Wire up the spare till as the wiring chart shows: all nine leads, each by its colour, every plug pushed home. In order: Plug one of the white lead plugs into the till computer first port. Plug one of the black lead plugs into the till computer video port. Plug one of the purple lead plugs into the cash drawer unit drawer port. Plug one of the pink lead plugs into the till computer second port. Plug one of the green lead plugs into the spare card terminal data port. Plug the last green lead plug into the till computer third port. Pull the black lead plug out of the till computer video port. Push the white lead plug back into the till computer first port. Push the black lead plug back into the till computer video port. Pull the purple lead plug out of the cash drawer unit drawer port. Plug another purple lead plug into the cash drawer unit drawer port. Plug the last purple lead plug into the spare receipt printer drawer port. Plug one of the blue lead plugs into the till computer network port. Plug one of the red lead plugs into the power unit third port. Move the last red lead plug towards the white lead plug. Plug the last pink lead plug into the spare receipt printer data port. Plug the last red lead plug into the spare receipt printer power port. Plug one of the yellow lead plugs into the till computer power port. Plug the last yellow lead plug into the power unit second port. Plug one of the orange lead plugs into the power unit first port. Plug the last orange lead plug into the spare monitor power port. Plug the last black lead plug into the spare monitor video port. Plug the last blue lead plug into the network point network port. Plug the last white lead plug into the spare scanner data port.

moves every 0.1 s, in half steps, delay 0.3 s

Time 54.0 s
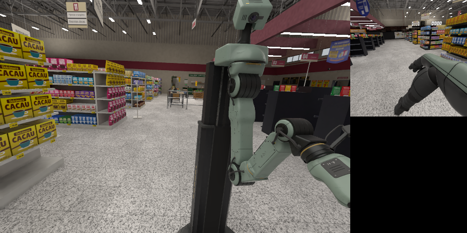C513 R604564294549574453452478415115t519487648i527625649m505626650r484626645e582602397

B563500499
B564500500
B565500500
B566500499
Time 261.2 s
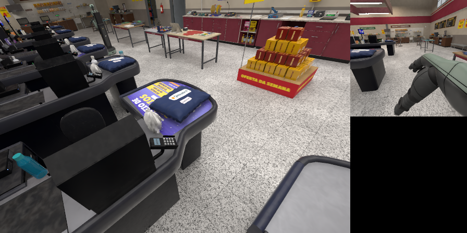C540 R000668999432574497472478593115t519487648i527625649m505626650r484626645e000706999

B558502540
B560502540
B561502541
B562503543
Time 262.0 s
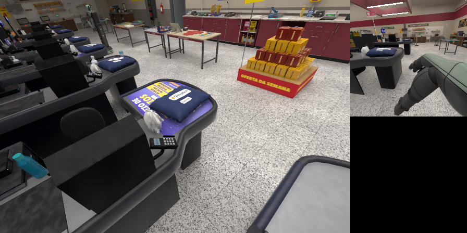C540 R000668999435574480449478583115t519487648i527625649m505626650r484626645e000706999

B566503544
B566503545
B567503545
B567503545
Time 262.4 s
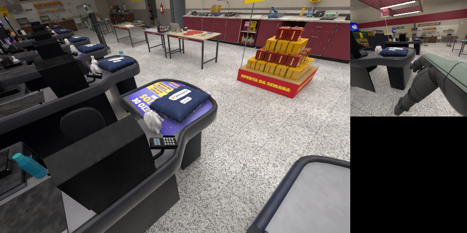C540 R000668999439574472438478575115t519487648i527625649m505626650r484626645e000706999

B566503545
B566503545
B566503544
B565503544
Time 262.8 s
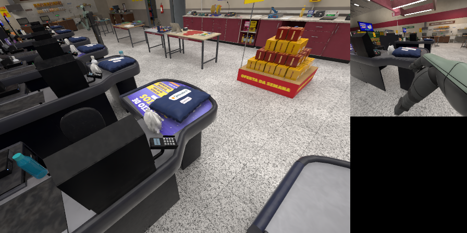C540 R000668999443574463428478566115t519487648i527625649m505626650r484626645e000706999

B564503543
B562503542
B562503541
B561503540
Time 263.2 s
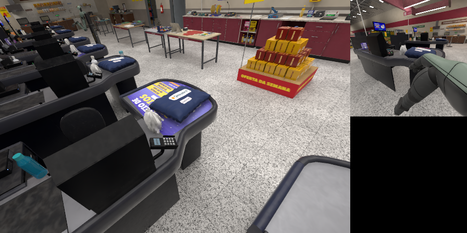C540 R000668999449574455419478555115t519487648i527625649m505626650r484626645e000706999

B559503539
B557503538
B555502537
B553502535
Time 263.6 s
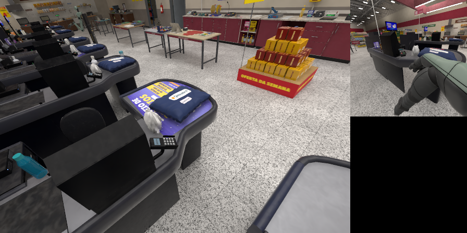C540 R000668999456574449413478544115t519487648i527625649m505626650r484626645e000706999

B552502535
B550502533
B547502531
B545502529
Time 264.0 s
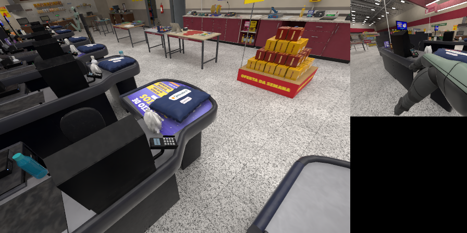C540 R000668999462574444408478533115t519487648i527625649m505626650r484626645e000706999

B543502526
B540501524
B536501522
R501500502 B534501521
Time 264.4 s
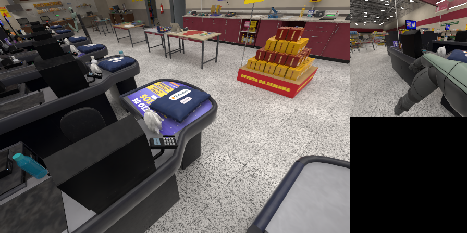C540 R000668999468574440405478523115t519487648i527625649m505626650r484626645e000706999

B531501519
B528501517
B525501514
B523500511
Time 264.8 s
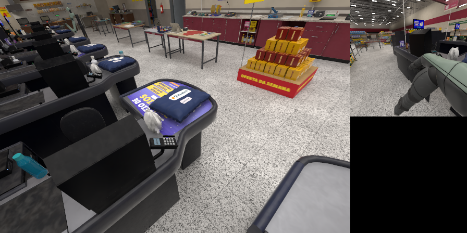C540 R000668999473574438404478515115t519487648i527625649m505626650r484626645e000706999

R501498502 B519500509
B516500509
B513500509
B509500507
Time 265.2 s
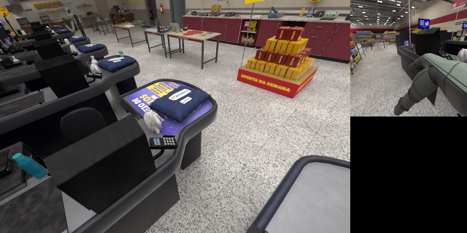C540 R000668999477574437403478510115t519487648i527625649m505626650r484626645e000706999

B506500505
hold
B505500503
B513500502
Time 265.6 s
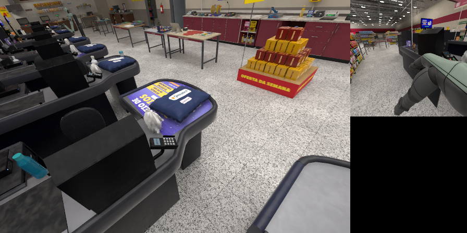C540 R000668999478574436403478507115t519487648i527625649m505626650r484626645e000706999

B525500500
B536500498
B545500497
B551500497
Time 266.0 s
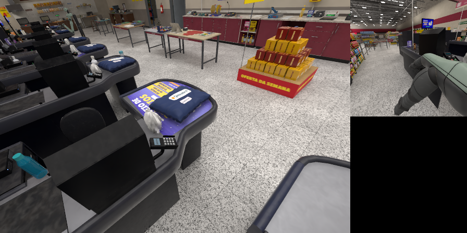C540 R000668999479573436403477507115t519487648i527625649m505626650r484626645e000706999

B554500497
B554499497
B551499498
B546500500
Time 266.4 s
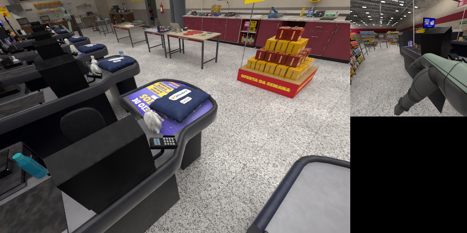C540 R000668999479574436403478506115t519487648i527625649m505626650r484626645e000706999

B538500501
R504498502 B528500499
B516500499
hold
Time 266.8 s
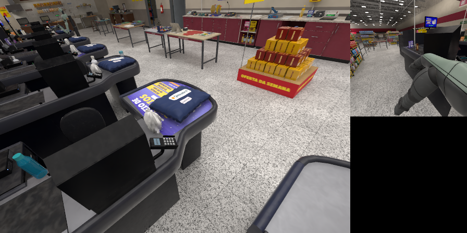C540 R000669999479574436403478507115t519487648i527625649m505626650r484626645e000706999

hold
hold
hold
hold
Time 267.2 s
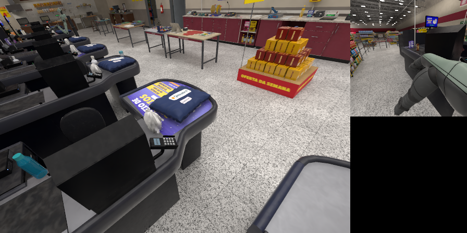C540 R000669999479574436403478507115t519487648i527625649m505626650r484626645e000706999

hold
hold
hold
B502500500
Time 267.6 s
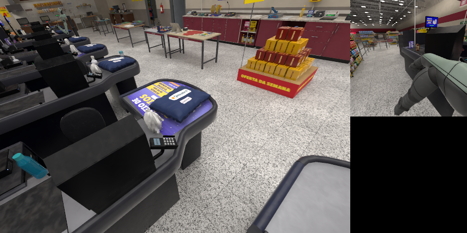C540 R000668999479574436403478507115t519487648i527625649m505626650r484626645e000706999

B505500501
B510500501
B515500502
B519500502
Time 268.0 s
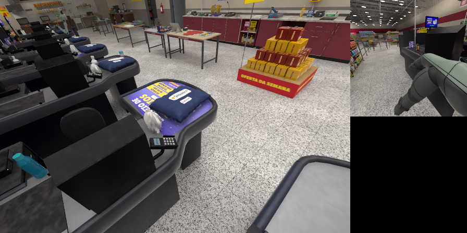C540 R000668999479574436403478507115t519487648i527625649m505626650r484626645e000706999

B523500503
B527500504
B531500505
B535500506
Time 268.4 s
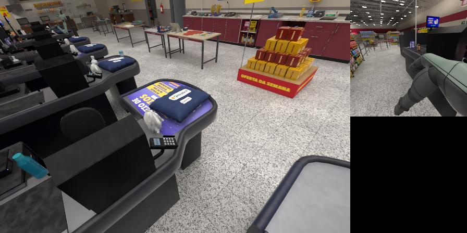C540 R000668999479574436403478506115t519487648i527625649m505626650r484626645e000706999

B538500507
B542500508
B546500509
B549500510
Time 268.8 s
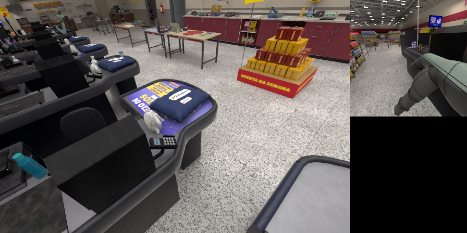C540 R000668999480574435403478504115t519487648i527625649m505626650r484626645e000706999

B551501511
B554501511
B556500509
B559500510
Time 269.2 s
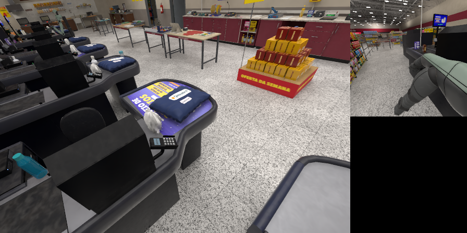C540 R000668999482574435403478502115t519487648i527625649m505626650r484626645e000706999

B560501513
B562501513
B563501511
B564501511
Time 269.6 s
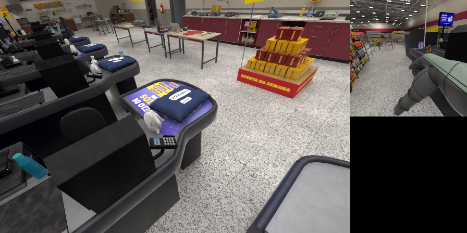C540 R000668999484574434403478499115t519487648i527625649m505626650r484626645e000706999

B565501512
B566501512
B566501512
B565501512
